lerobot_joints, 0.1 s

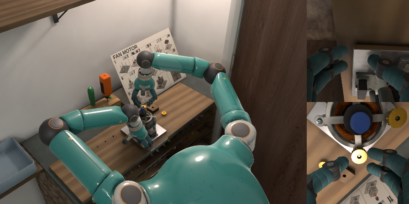R joints 121 57 -66 89 100 -100 6, 549 -116 145, 3 4 -100, 57 82 5, 24, tips 0 -21 145, 12 21 146, -12 19 146. L joints 132 51 -93 118 -83 57 105, 424 -30 42, 8 -28 -96, 98 19 3, 27, tips 0 22 145, 12 -21 146, -12 -22 146. Torso joints 361. Base. Camera -371 440 1046, 64 -42 -64, -56 -83 -1
{"right_j1.pos": 120.5, "right_j2.pos": 56.6, "right_j3.pos": -65.9, "right_j4.pos": 89.3, "right_j5.pos": 100.0, "right_j6.pos": -99.9, "right_j7.pos": 6.2, "right_grip.pos": 19, "right_thumb_x.pos": 0.0, "right_thumb_y.pos": -21.2, "right_thumb_z.pos": 144.9, "right_index_x.pos": 11.5, "right_index_y.pos": 21.0, "right_index_z.pos": 146.3, "right_middle_x.pos": -11.5, "right_middle_y.pos": 19.5, "right_middle_z.pos": 146.0, "left_j1.pos": 132.3, "left_j2.pos": 50.6, "left_j3.pos": -93.5, "left_j4.pos": 117.5, "left_j5.pos": -83.2, "left_j6.pos": 57.3, "left_j7.pos": 104.8, "left_grip.pos": 21, "left_thumb_x.pos": 0.0, "left_thumb_y.pos": 22.1, "left_thumb_z.pos": 145.4, "left_index_x.pos": 11.5, "left_index_y.pos": -21.4, "left_index_z.pos": 146.3, "left_middle_x.pos": -11.5, "left_middle_y.pos": -21.6, "left_middle_z.pos": 146.2, "t1.pos": 361.2, "forward.pos": 0.0, "left.pos": 0.0, "turn_left.pos": 0.0}

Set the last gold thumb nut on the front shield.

{"right_j1.pos": 120.0, "right_j2.pos": 59.0, "right_j3.pos": -64.8, "right_j4.pos": 89.1, "right_j5.pos": 100.4, "right_j6.pos": -101.5, "right_j7.pos": -1.1, "right_grip.pos": 24, "right_thumb_x.pos": 0.0, "right_thumb_y.pos": -23.8, "right_thumb_z.pos": 144.8, "right_index_x.pos": 11.5, "right_index_y.pos": 23.8, "right_index_z.pos": 146.1, "right_middle_x.pos": -11.5, "right_middle_y.pos": 22.9, "right_middle_z.pos": 146.2, "left_j1.pos": 131.1, "left_j2.pos": 50.1, "left_j3.pos": -94.1, "left_j4.pos": 116.9, "left_j5.pos": -82.6, "left_j6.pos": 57.2, "left_j7.pos": 104.1, "left_grip.pos": 23, "left_thumb_x.pos": 0.0, "left_thumb_y.pos": 24.3, "left_thumb_z.pos": 147.1, "left_index_x.pos": 11.5, "left_index_y.pos": -20.7, "left_index_z.pos": 146.2, "left_middle_x.pos": -11.5, "left_middle_y.pos": -21.4, "left_middle_z.pos": 145.8, "t1.pos": 360.7, "forward.pos": 0.0, "left.pos": -0.1, "turn_left.pos": 0.0}
